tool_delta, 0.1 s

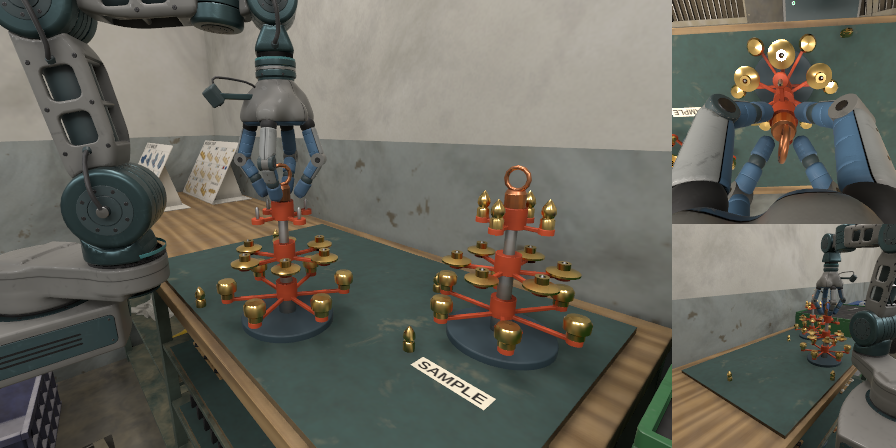R -89 95 577, 0 100 -1, 15 1 99, 39, tips 0 -29 158, 29 0 157, 0 29 158, -29 0 158. Base. Camera 339, 0 26 96, 100 1 0

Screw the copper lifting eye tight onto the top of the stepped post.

R500499500500500443499t500500500i500500500m500500500r500500500 B500500500
